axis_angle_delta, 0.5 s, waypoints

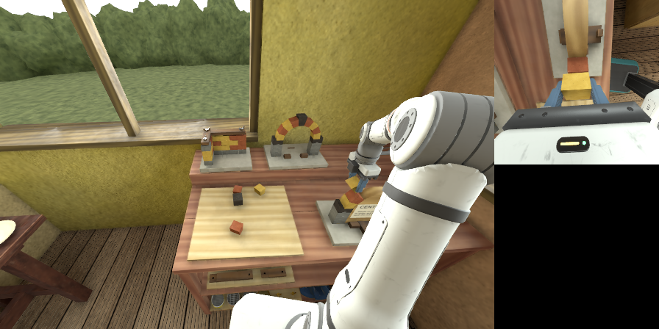R 539 -195 261, 0 -10 -99, -98 -20 2, 48. Base. Head 8 39. Camera 8 161 753, 77 10 -63, 13 -99 0

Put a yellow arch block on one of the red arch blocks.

position: 0.4 -4.4 -1.2; rotation: -0.81 -0.41 -0.43 4.1; gripper: 4.0
base: 0.0 0.0 0.0
